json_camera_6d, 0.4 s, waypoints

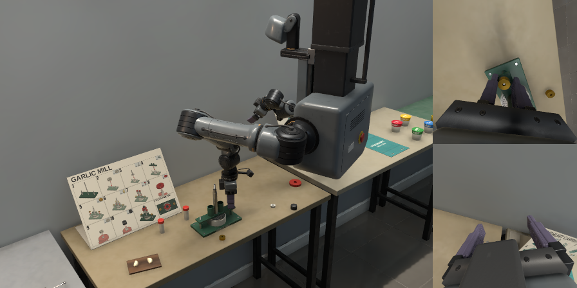R 191 -154 2128, -31 22 92, 50 -79 36, 94. L 61 253 1865, 4 91 42, 5 42 -91, 31. Base. Camera 1919, -4 -90 -43
{"right": {"position": [0.191, -0.154, 2.128], "rotation": [-0.809, -0.571, -0.138, 0.496, -0.790, 0.359], "gripper": 0.094}, "left": {"position": [0.061, 0.253, 1.865], "rotation": [0.998, -0.057, 0.026, 0.047, 0.421, -0.906], "gripper": 0.031}, "base": [0.000, 0.000, 0.000]}

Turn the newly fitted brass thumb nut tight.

{"right": {"position": [0.191, -0.154, 2.128], "rotation": [-0.809, -0.571, -0.138, 0.496, -0.790, 0.359], "gripper": 0.094}, "left": {"position": [0.062, 0.253, 1.864], "rotation": [0.588, -0.367, 0.721, 0.808, 0.218, -0.548], "gripper": 0.031}, "base": [0.000, 0.000, 0.000]}
